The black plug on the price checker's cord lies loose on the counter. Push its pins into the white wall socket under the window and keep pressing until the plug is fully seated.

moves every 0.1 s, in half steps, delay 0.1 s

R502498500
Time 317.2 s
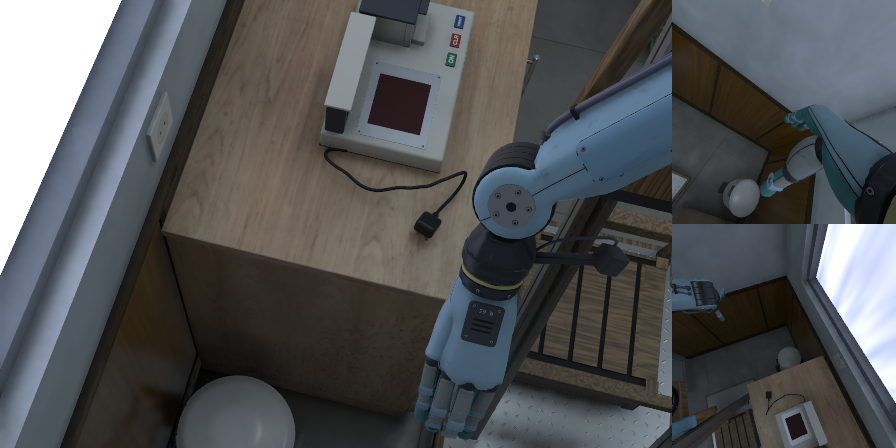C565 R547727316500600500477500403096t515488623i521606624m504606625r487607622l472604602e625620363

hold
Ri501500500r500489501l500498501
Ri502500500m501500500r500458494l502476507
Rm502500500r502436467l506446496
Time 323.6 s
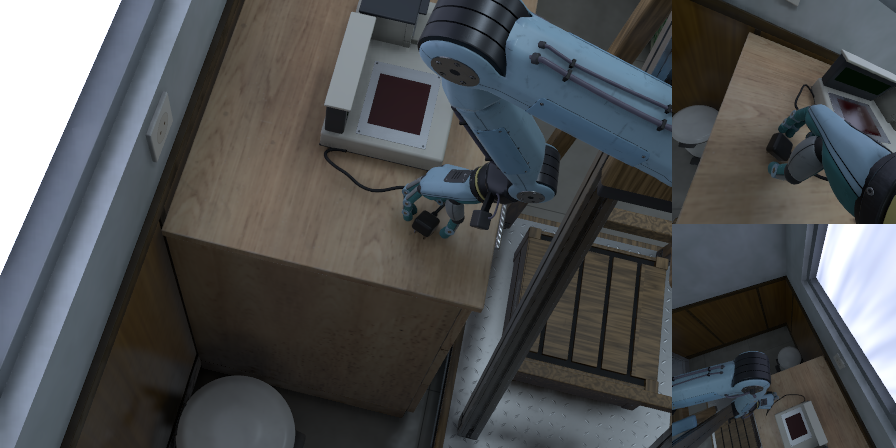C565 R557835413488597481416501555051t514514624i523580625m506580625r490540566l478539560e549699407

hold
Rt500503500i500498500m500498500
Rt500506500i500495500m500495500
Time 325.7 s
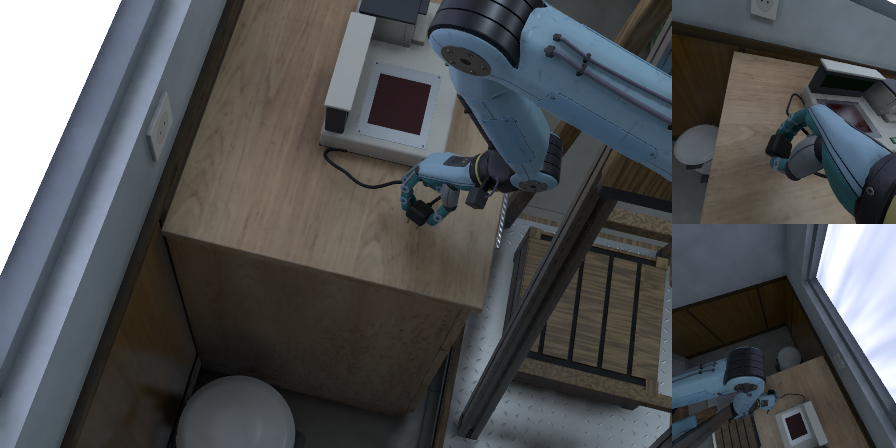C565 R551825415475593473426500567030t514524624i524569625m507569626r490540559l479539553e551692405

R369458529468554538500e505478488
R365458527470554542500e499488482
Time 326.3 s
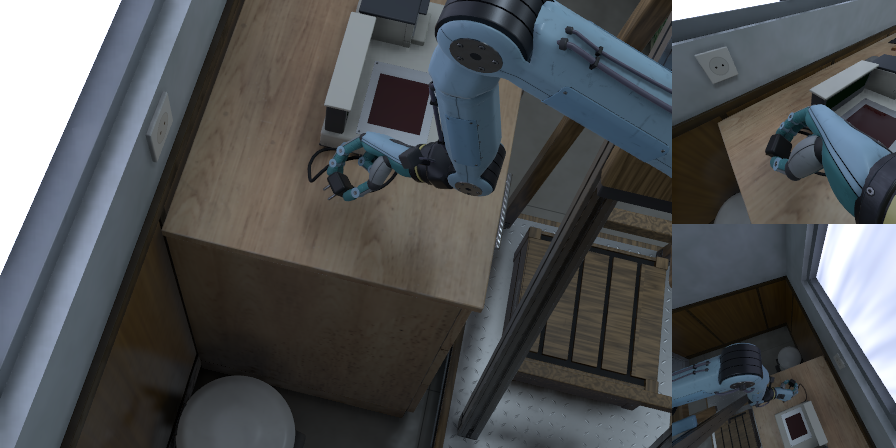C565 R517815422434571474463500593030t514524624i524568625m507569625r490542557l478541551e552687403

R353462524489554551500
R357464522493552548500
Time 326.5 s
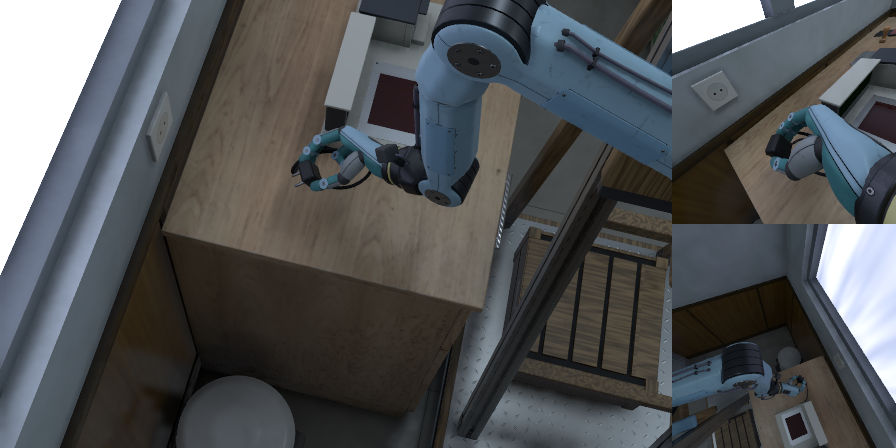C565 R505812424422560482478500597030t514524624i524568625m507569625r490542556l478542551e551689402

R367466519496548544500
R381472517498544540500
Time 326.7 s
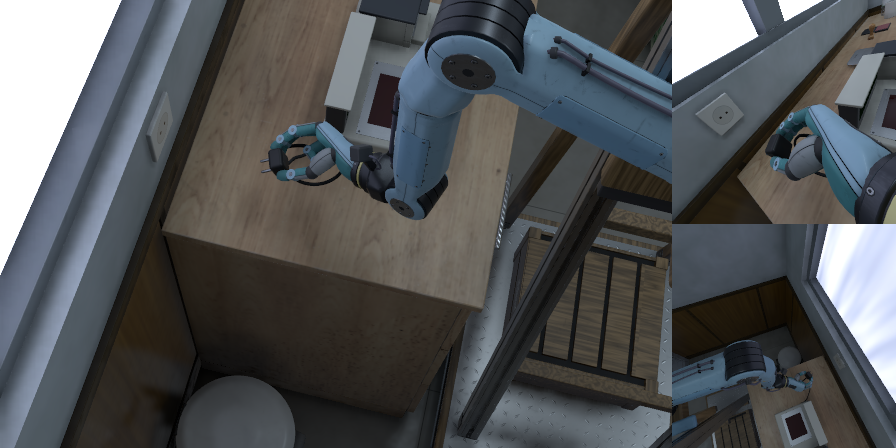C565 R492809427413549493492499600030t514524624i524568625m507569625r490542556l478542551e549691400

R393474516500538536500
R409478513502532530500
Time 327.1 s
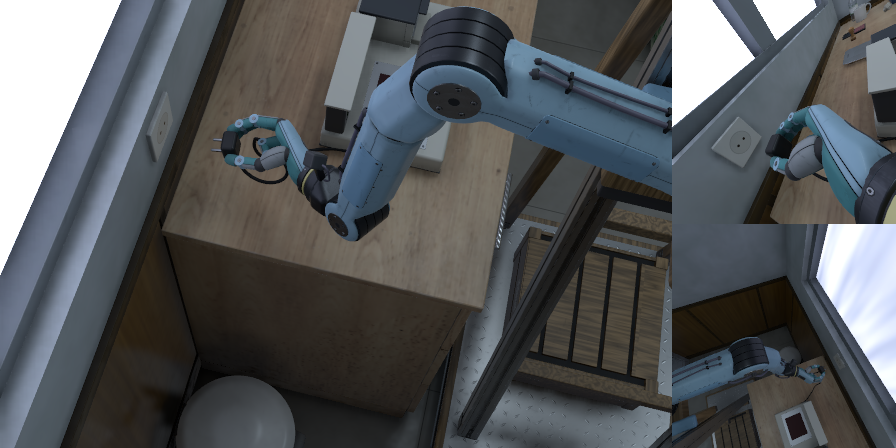C565 R473804431405529514514499599030t514524624i524568625m507569625r490542556l478542551e545701395

R452488507503518516500
R470490504
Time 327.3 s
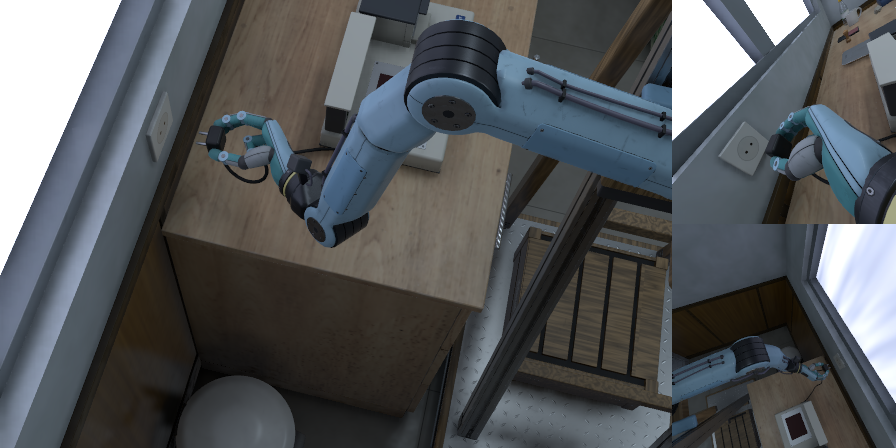C565 R470803431405526518519499598030t515524624i524568625m507569625r490542556l478542551e544702394

R486494503500506506500
hold
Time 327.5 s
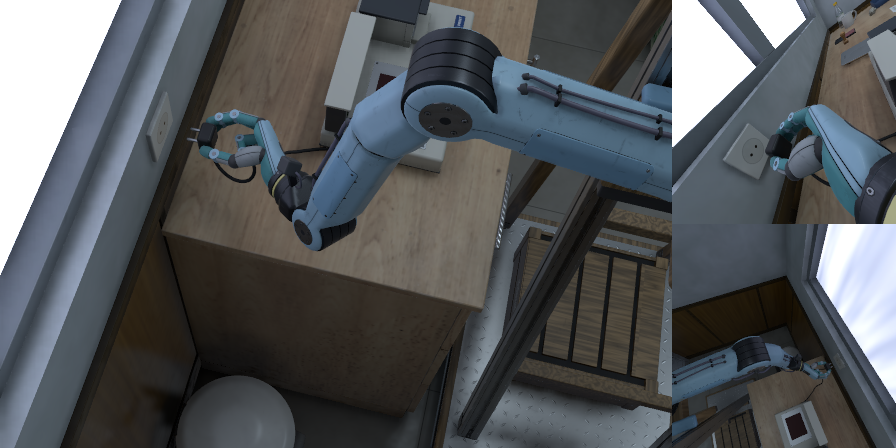C565 R467802432405523521522499598030t515524624i524568625m507569625r490542556l478542551e543705393

hold
hold
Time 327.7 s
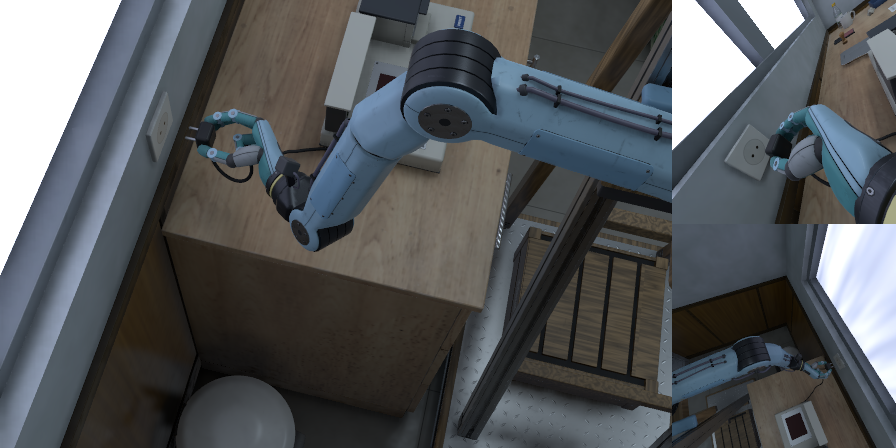C565 R467802432405522522523500597030t515524624i524568625m507569625r490542556l478542551e543705393

R492496500500500502500
R482496501500500504500
R472496502
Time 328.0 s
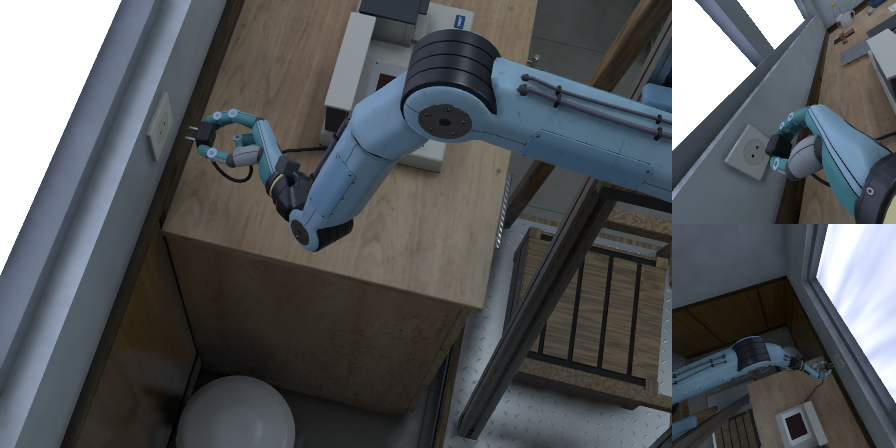C565 R466802432405522522523500597030t515524624i524568625m507569625r490542556l478542551e543705393

R466496502498500504500e498516506
R466496504
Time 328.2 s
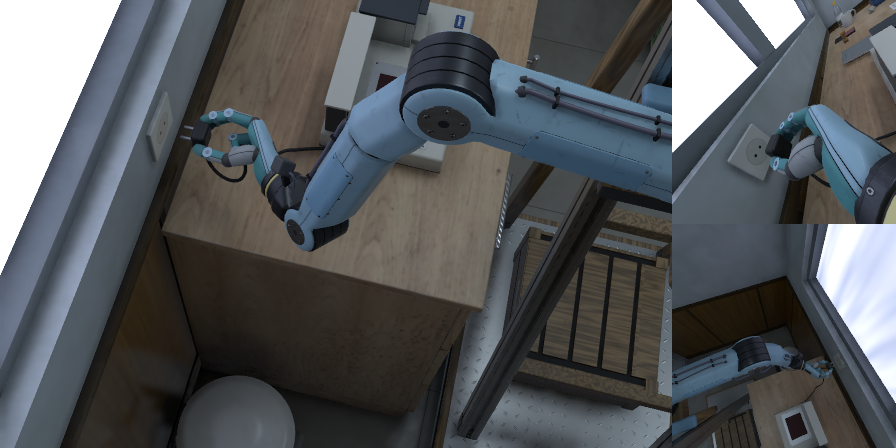C565 R464802432405521522523500597030t515524624i524568625m507569625r490542556l478542551e543706393

R468496506
R472498506500500502500
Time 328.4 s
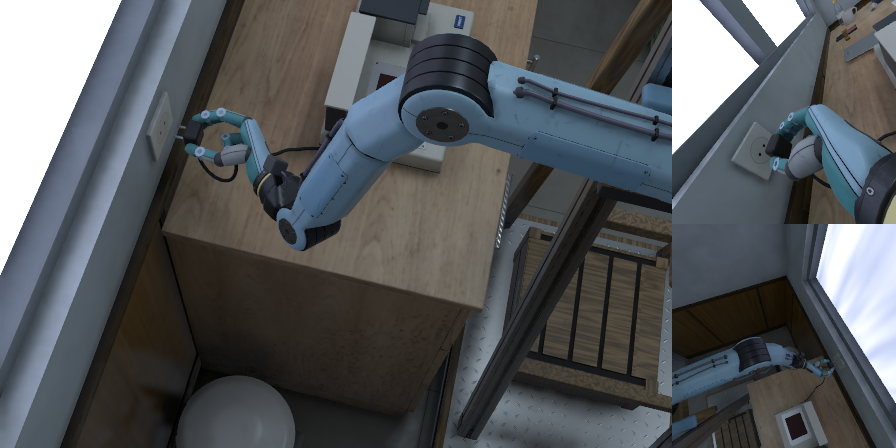C565 R461802432405520522523501597030t515524624i524568625m507569625r490542556l478542551e543707393

R476498505
R482498505
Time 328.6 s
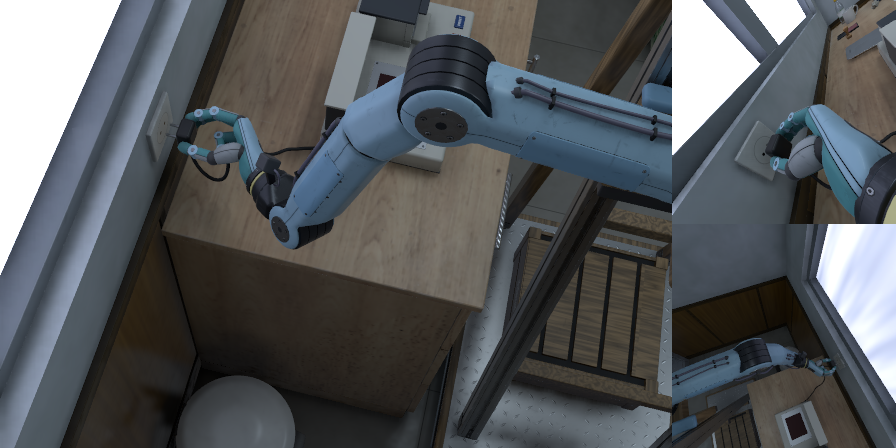C565 R459802433405520522523501597030t515524624i524568625m507569625r490542556l478542551e543709393

R488496505
R492496502
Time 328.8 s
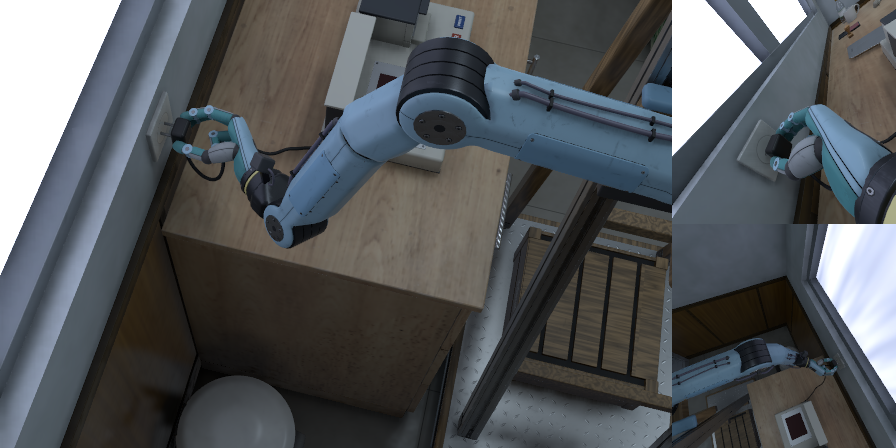C565 R457802433405520522523501597030t515524624i524568625m507569625r490542556l478542551e543710393

hold
hold
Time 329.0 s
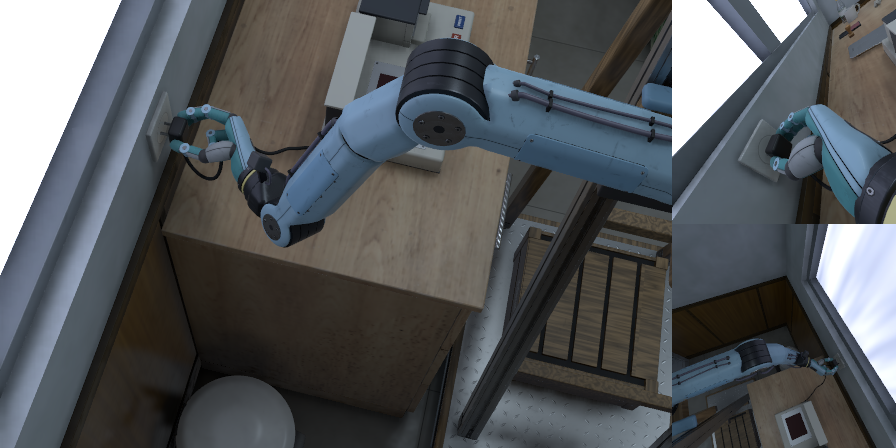C565 R456802433405520522523501597030t515524624i524569625m507569625r490542556l478542551e543710393

hold
R498498502t505542482i497478493m499478491r500501500
R494498502t506544480i496477492m499477490
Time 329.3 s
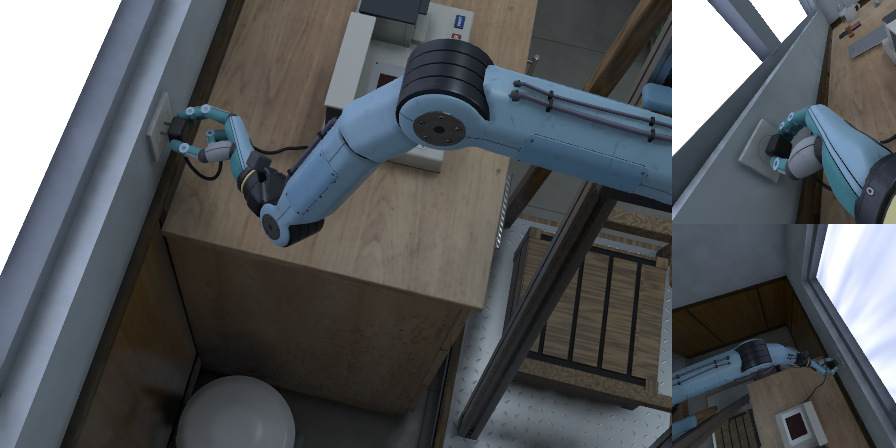C565 R456802433405520522523501597030t515524624i524568625m507569625r490542556l478542551e543710393

R488498503t506545480
R484496503t506545479
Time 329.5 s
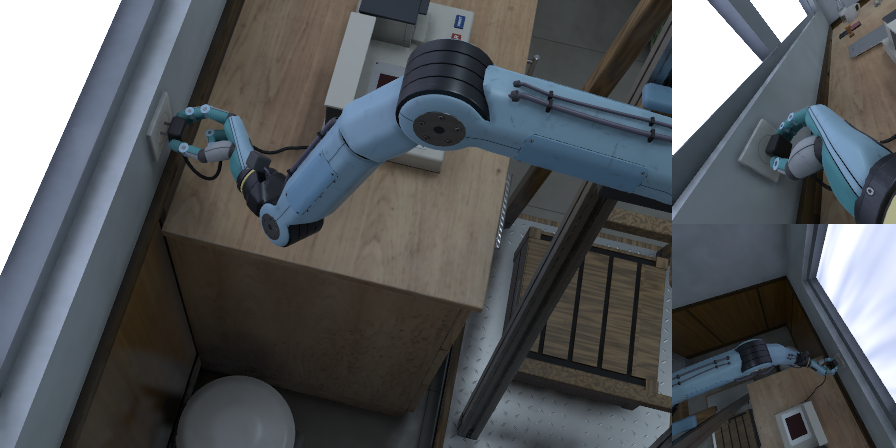C565 R456802434405520522523501597030t515524624i524568625m508568625r490543556l478542551e542710393

R482496505
R482496505
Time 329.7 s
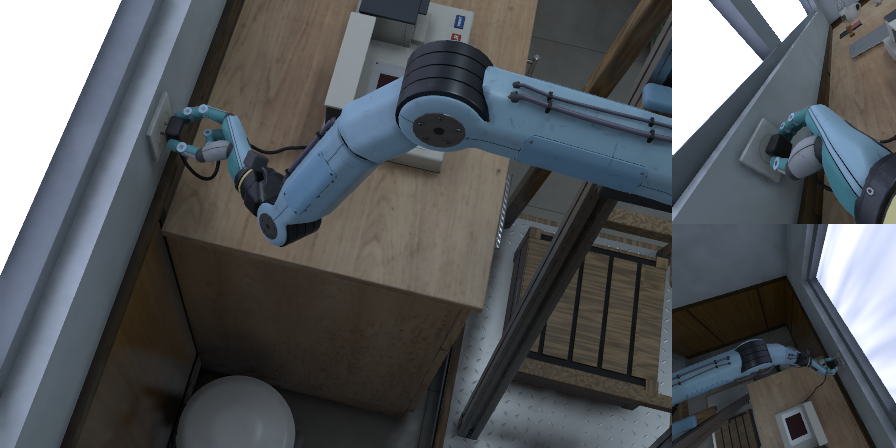C565 R454802434405520522523501597029t515524624i523568625m508569625r490543556l478542551e542711393

R482496505
R480496505
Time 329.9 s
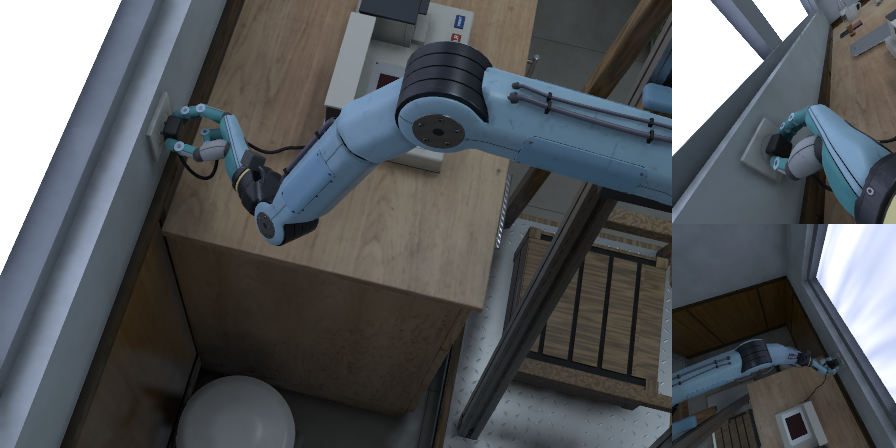C565 R454802434405520522523501597029t515524624i523568625m508569625r490543556l478542551e542711393

R476496505
R474496505
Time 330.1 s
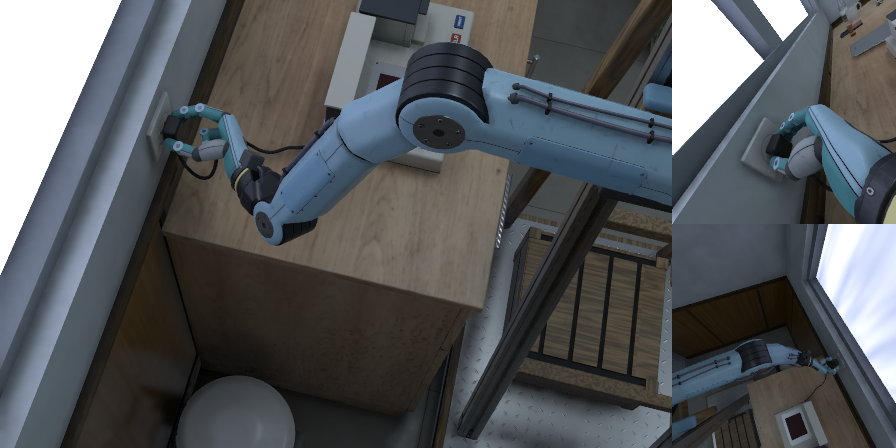C565 R453802434405520522523501597029t514524624i523568625m508568625r490543556l478542551e542712393

R470496508
R472498506
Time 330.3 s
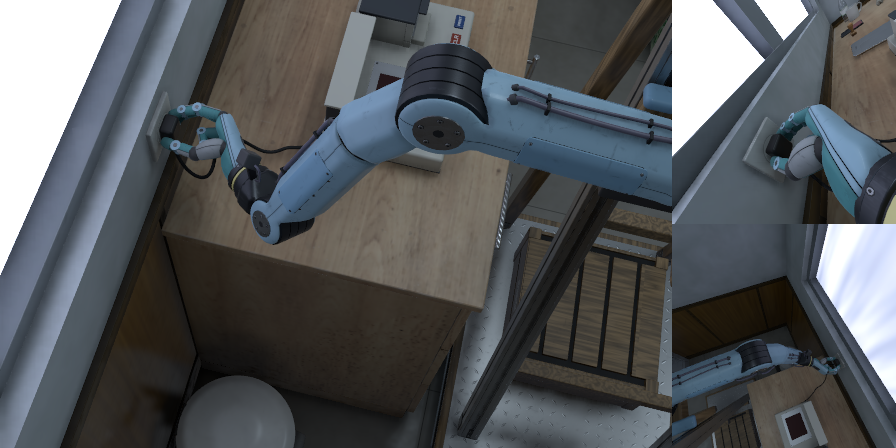C565 R452802434405520522523501597029t514524624i523568625m508568625r490543556l478542551e542712393

R468498508
R464498508
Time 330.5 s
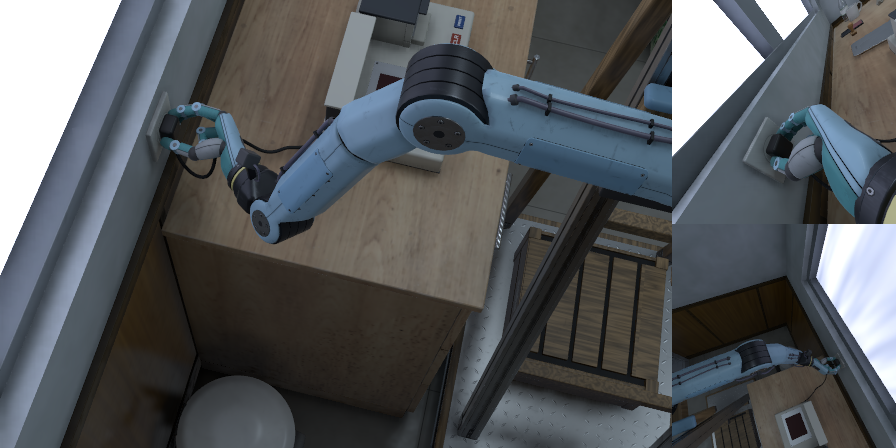C565 R452802435405520522523501597029t514524624i523568625m508568625r490543556l478542551e542712393

R460498508
R456498508
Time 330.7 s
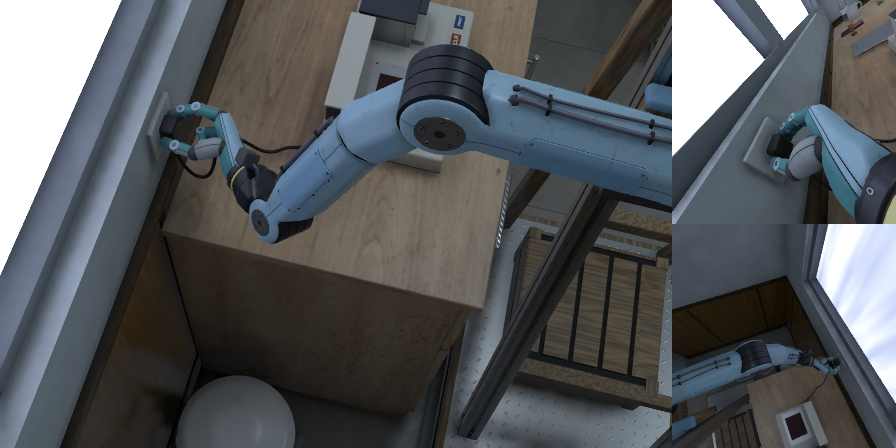C565 R452802435405520522523501597029t514523624i523567625m508568624r490543556l478542551e542713393

R500500500
R502498498
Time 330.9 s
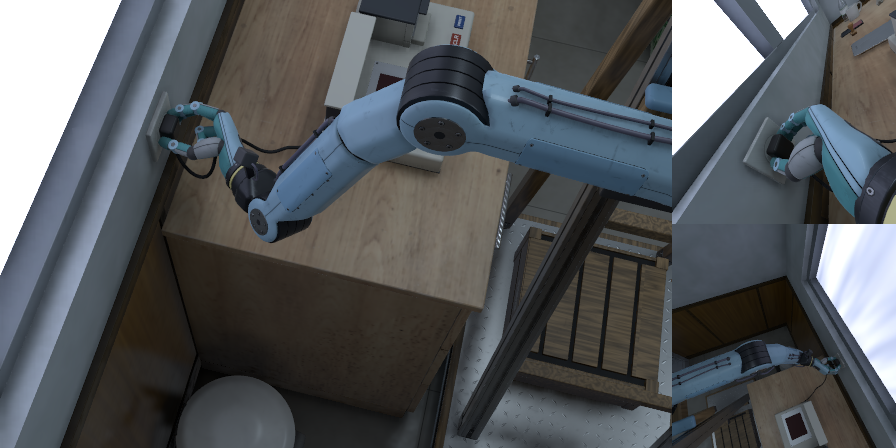C565 R451802435405520522523501597029t514523624i522567624m508567623r490543556l478542551e542713393

hold
hold
